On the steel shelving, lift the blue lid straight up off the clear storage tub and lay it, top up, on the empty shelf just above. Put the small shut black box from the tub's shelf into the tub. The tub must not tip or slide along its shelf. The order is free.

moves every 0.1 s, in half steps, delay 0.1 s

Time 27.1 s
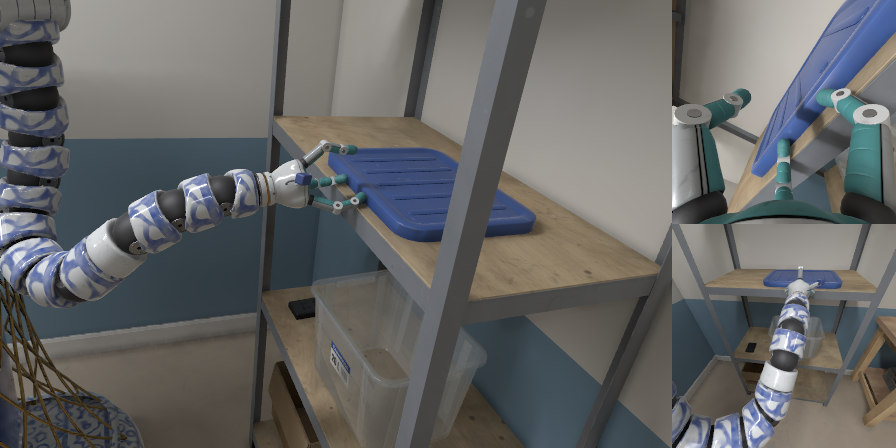C527 R518594486593487536512599505083t500450647i543524647m457524647e401645456

Rm500503499e520522546
Re521520547
Re521518547
Rm499504500e521516547
Re521512547
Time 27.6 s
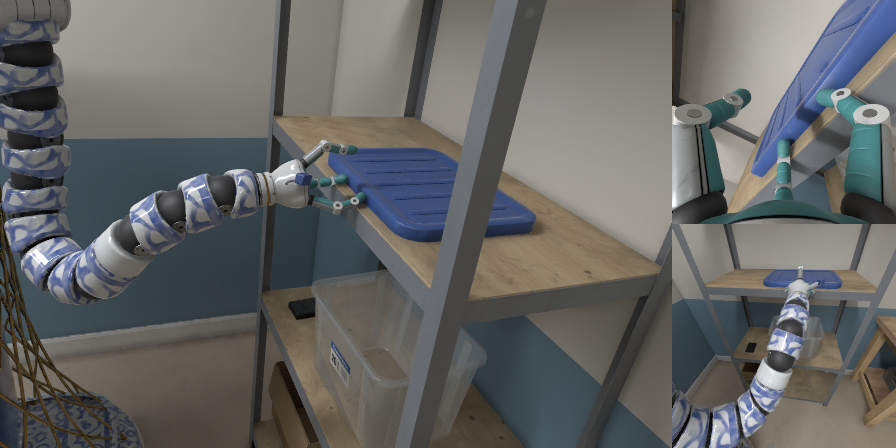C527 R517594486593487536512599505082t500450647i543525647m458524646e405650465

Re522510550
R501500503m498504501e522508550
Rt500496500i504505500m494506500e521506547
R493500500t500491500i509509500m489509500
R485500498t500492500i511509500m488510500
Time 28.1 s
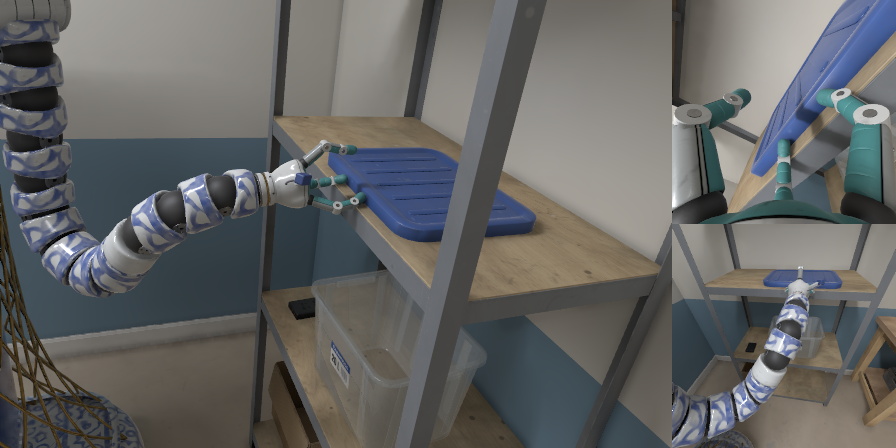C527 R517594486593488536512599505084t500450647i543525647m457525647e409652475

R472502493496500500500i510508499m489509499
R460510489491500499500i507507499
R448524486481500496500
R441542487472502493500i502503500
R440568491457502491500i500501500m499506499
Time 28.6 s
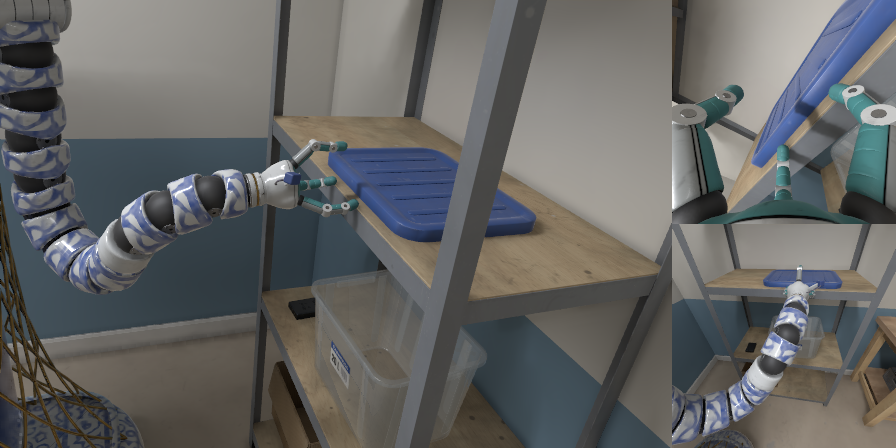C527 R512595484593488536512599501106t500442647i554533646m446529647e406652477

R442588497444502489500i497496500m503498500e398528473
R449606505435502485500i496495500m505495501e392528470
R457622510427502483500e391526477
R463634516422502483500e396524484
R467636518419500484500e407518490
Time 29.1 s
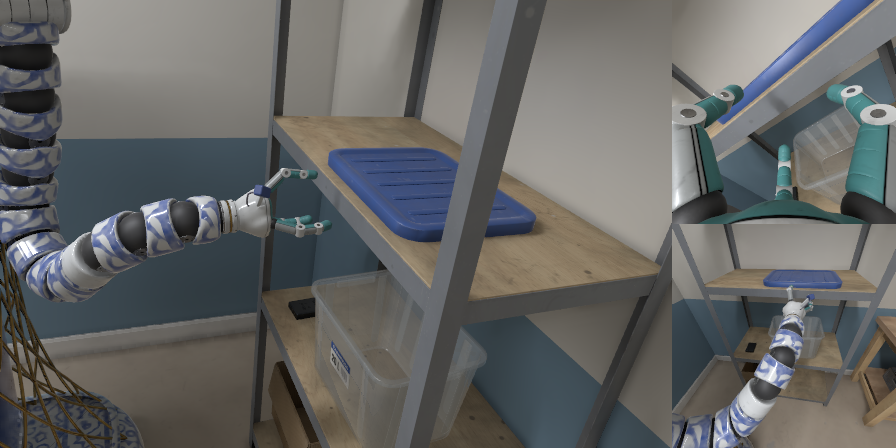C527 R501613484592495538520591464103t500442647i552530646m448531647e386658472

R470634529420498486500i499499500e420514491
R474630538421494489500e433508492
R478626554422488492500e456510505
R485618563422484495500e482518531
R489614575423478497500e500520544
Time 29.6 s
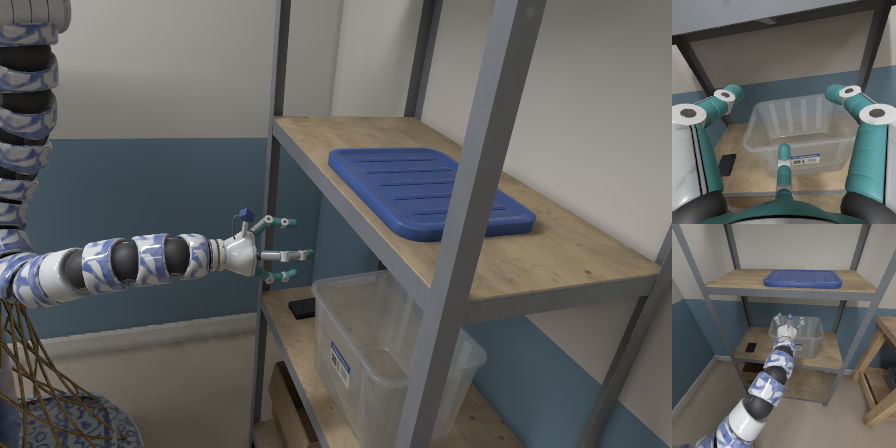C527 R496640489592506539529557423101t500442647i551529646m449530647e370661471

R493612584424476500500e514522556
R494610591425474503500e522520566
R495610596425472505500e527518578
R496608595427472506500e530516584
R497606593429472507500e529512586
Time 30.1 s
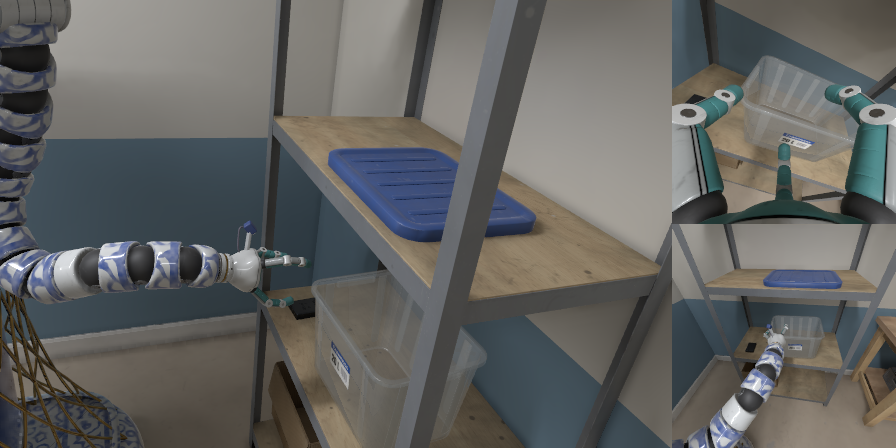C527 R494664506585528544543511410101t500442647i551529646m449530647e372666483

R498600589432474507500e525510586
R495594585434476506500e523508585
R496590583436476507500e522504586
R500590585436474507500e524502590
R501590591437470510500e533500586
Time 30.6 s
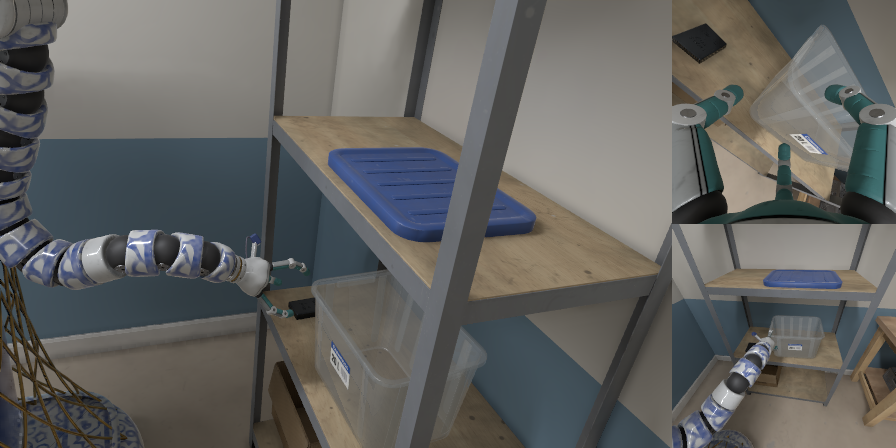C527 R494685524576552540558473424101t500442647i551529646m449530647e376668500

R505588600439464513500e552500562
R509582604442458517500e575498538
R517572607445454524500e603494525
R523562605450452527500
R525554602457454531500
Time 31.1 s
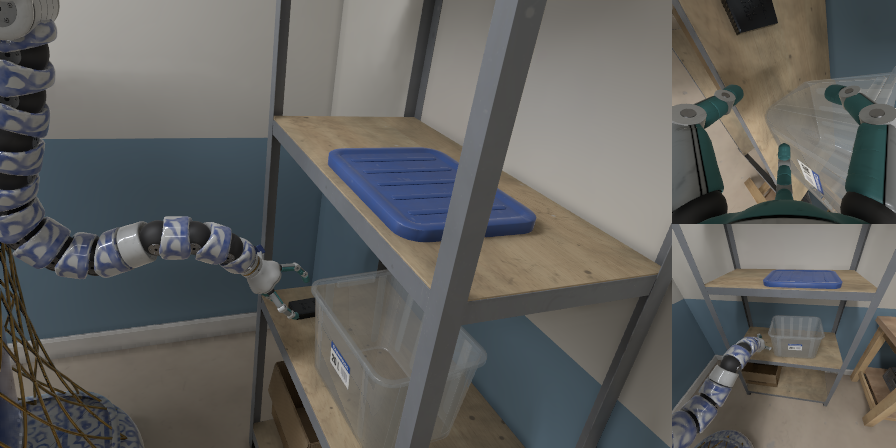C527 R495703543561573531577453457101t500442647i551529646m449530647e387668512

R524544595463454532500
R524536590466456531500e641468540
R523536585469458530500e637464547
R522534582470460529500e630462559
R521532579471462530500
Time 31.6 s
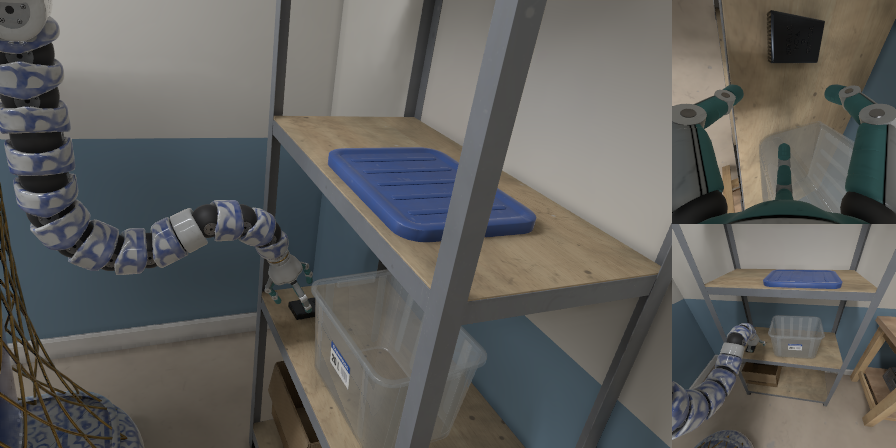C527 R499714563536590524593464497101t500442647i551529646m449530647e414663520

R520530578472464528500
R517530574473464526500
R520526574474466524500
R517526570475468523500
R516524565476470521500
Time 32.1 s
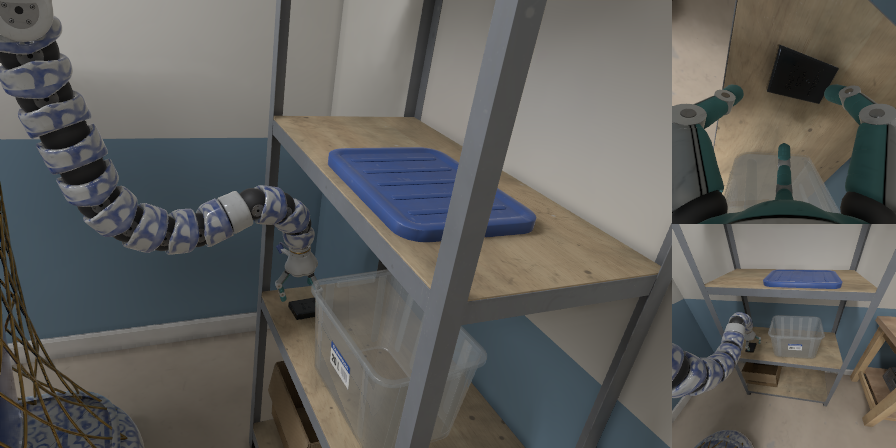C527 R503722578513598512595484526101t500442647i551529646m449530647e437655536

R511520553481476517500
R507514536486482513500
R504504521
hold
hold
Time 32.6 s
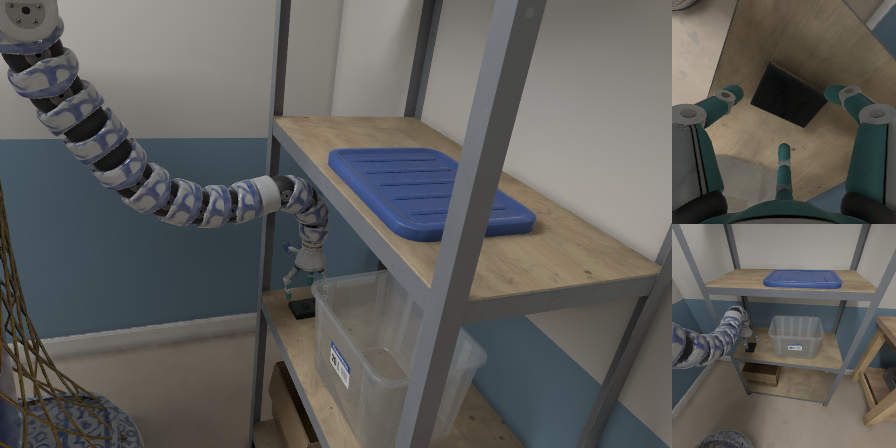C527 R505726587500600500591500542101t500442647i551529646m449530647e450646552

hold
R499508502i499500500
R497520501t500504500i493496500m506496500
R497542501t500501500i499499500m502499500
R498558499500498500500t500506500i492495500m507495500
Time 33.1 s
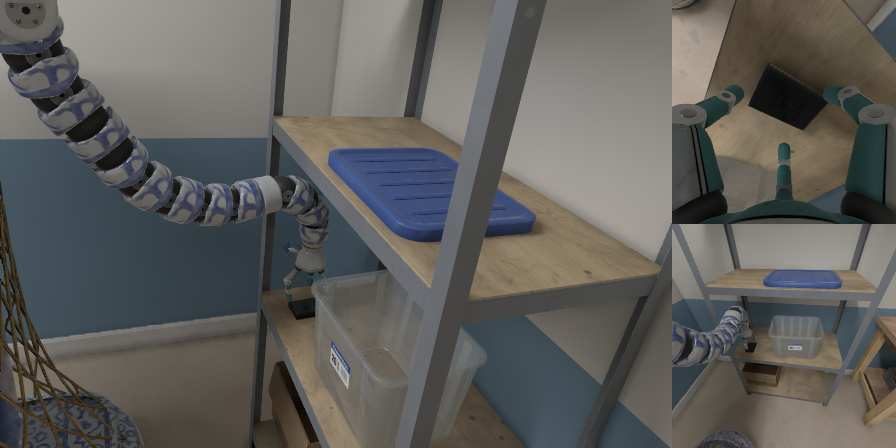C527 R505728587500600500590500543096t500443647i548528646m452528647e450646553

R497564498t500499500i502501500m498501500
R498560499t500499500
R496546500
R497530501
hold
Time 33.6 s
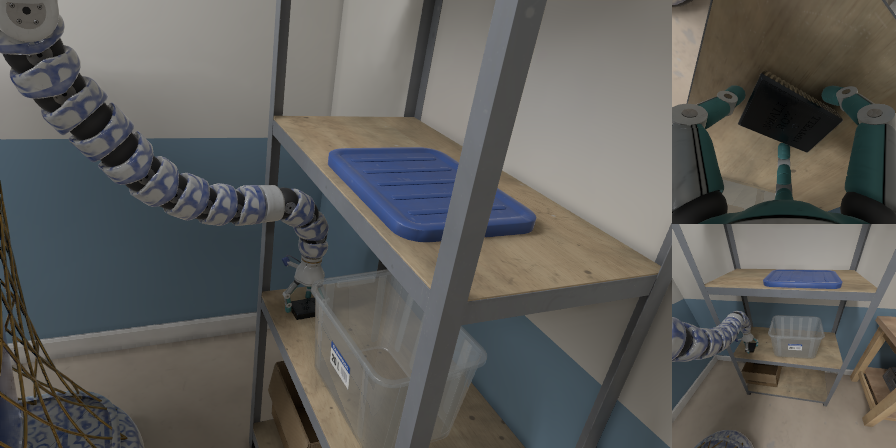C527 R506740587499600500590501544097t500444647i548528646m451528647e452648555

hold
hold
Rt500505500i495497500m504498500
hold
hold
Rt500503500i495497500m504498500
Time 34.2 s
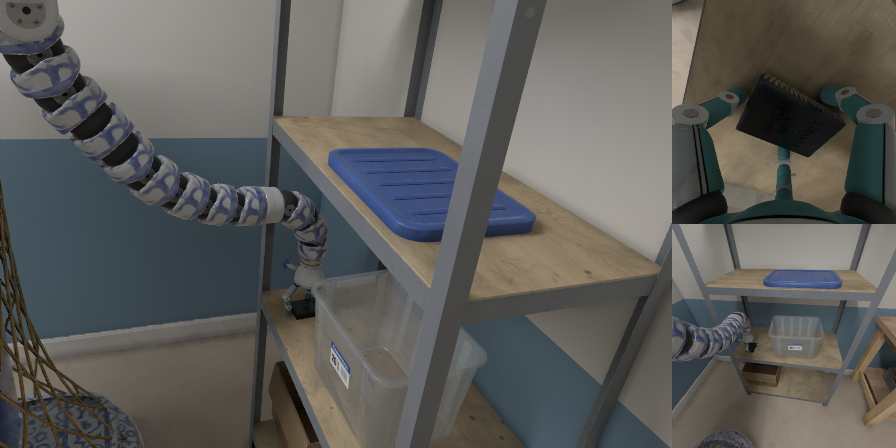C527 R505741587500600500590500544091t500447647i546526646m453528647e452648555

Ri495498500m504498500
Rt500504500i495498500m504497500
Rt500504500i496498500m504497500
Rt500500499i500499500m500499500
Rt500506499i492495499m509495499
Rt500513498i483490497m517490497
Rt500518497i477487494m523487495
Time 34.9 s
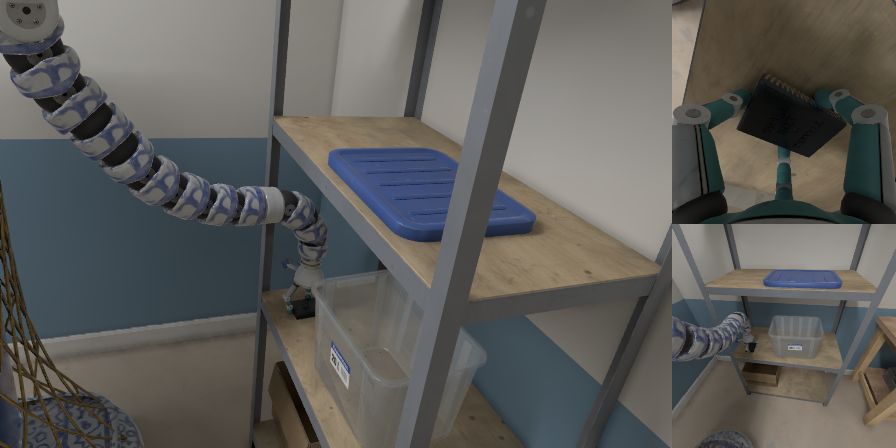C527 R505741587500600500590500544081t500451646i540523646m457525647e452648555

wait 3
R497494501
R498486499
R498474499501502498500
R498460496501504494500
R500440493504508489500e471508462
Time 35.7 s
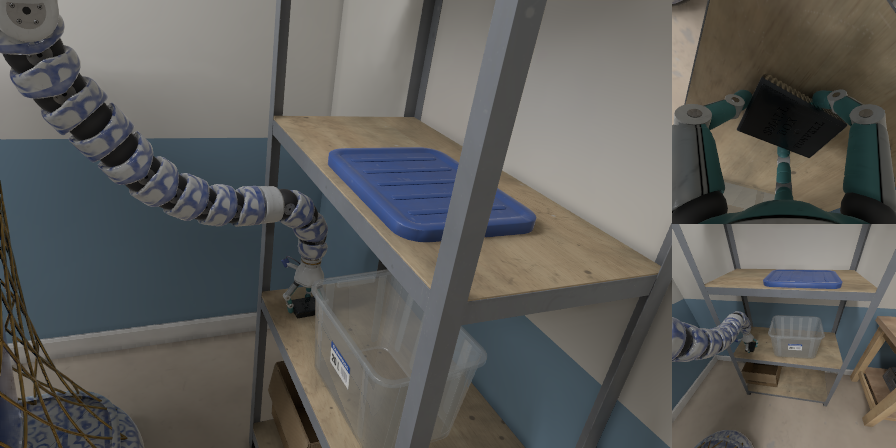C527 R505739587500600500590500543078t500453646i539522646m457524646e450649553

R502420489506512482500e463510449
R502404485508516474500e459506430
R501396482508520470500e460500417
R502390480511524465500e464490406
R500384479512526463500e465486408
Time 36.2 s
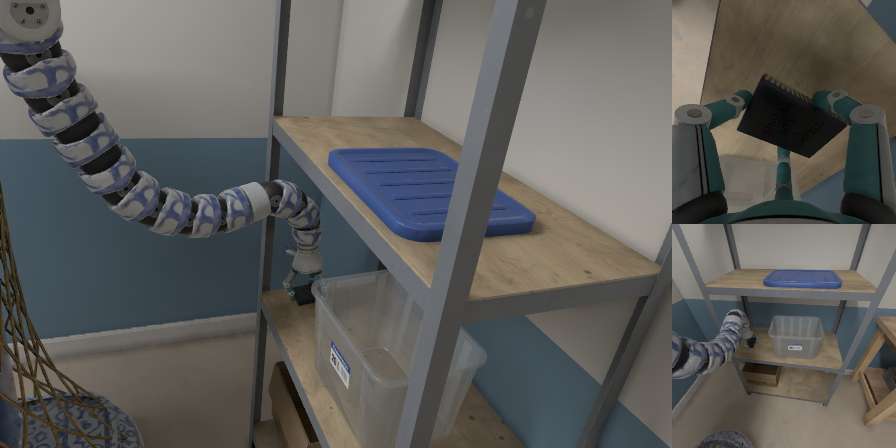C527 R507724584513599503593487535078t500453646i539522646m457524646e444650543

R500380479514526460500t500516498i478489495m522489496e461488420
R499380478514526460500
R501378478515528458500
R502378476513528457500
R505390480513526461500
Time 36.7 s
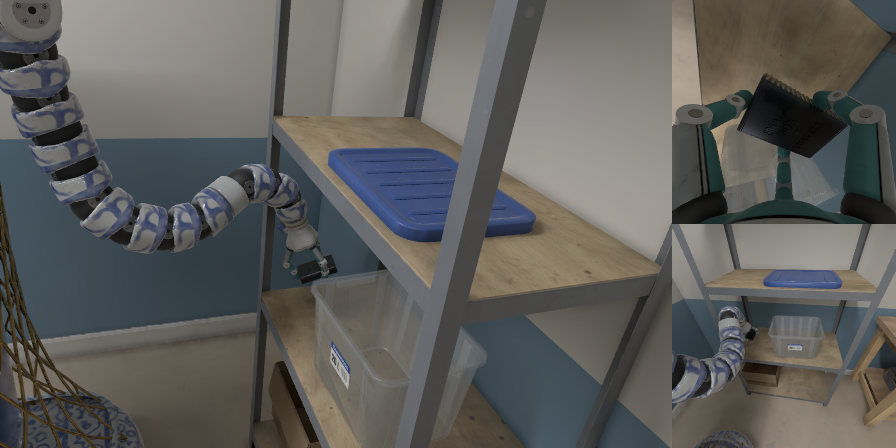C527 R508701580540591507590460516078t500453646i539523646m457525646e435649527

R505408484512520468500
R504428486508518474500
R503434488507516476500
R508430479510520474500
R515426465517524471500e479498469
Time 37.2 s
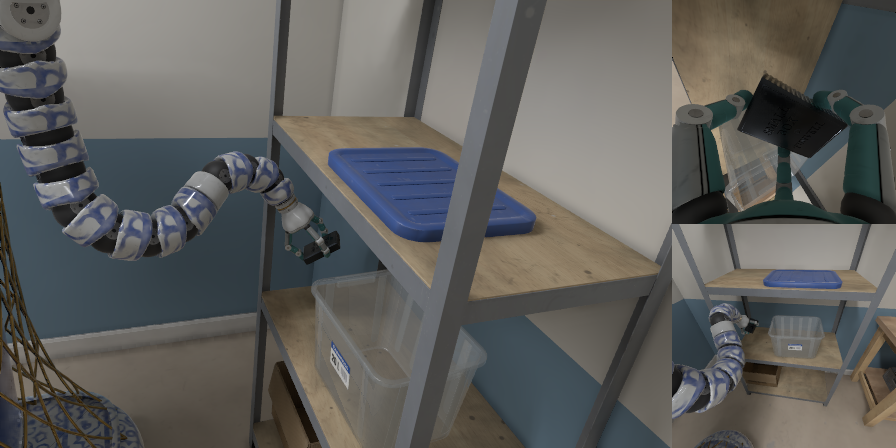C527 R509682576560580506580440500078t500453646i539523646m457525646e429648522

R527428449524526470500
R538442434527528474500
R550462421533530480500i478489494m523489495
R557480408536530486500
R563490402541530489500
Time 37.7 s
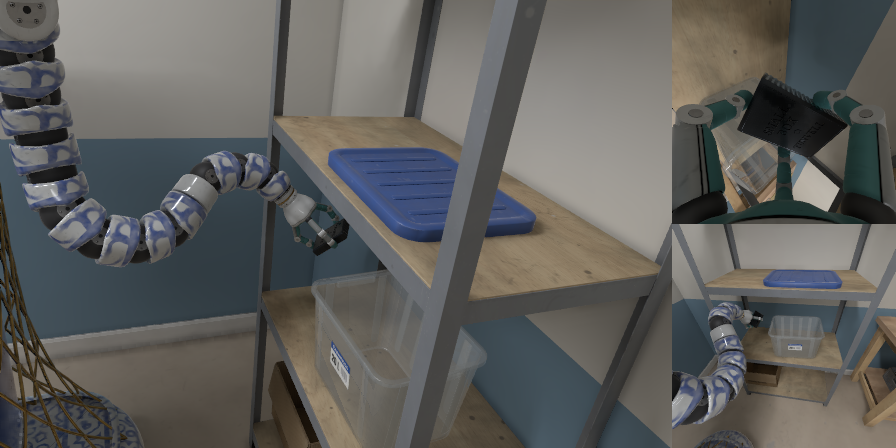C527 R516670566574567505566429476078t500453646i539523646m458525646e425648515

R565492399540530491500
R565496399542530492500e496522459
R565494399542528492500
R565496399542528492500
R565494399542528492500
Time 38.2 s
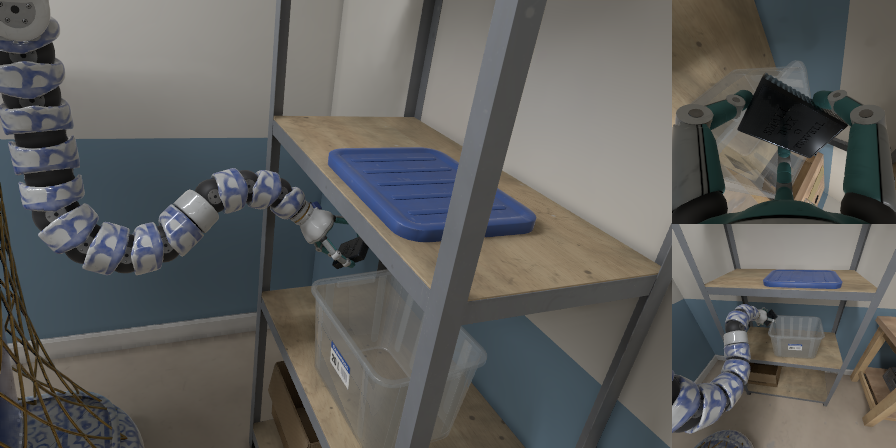C527 R531668544579560508552439441078t500453646i539523646m458525646e424654506

R563496402541530493500
R564498405538528494500e520510477
R557512413534526501500
R551526423528524507500
R538546441520518518500
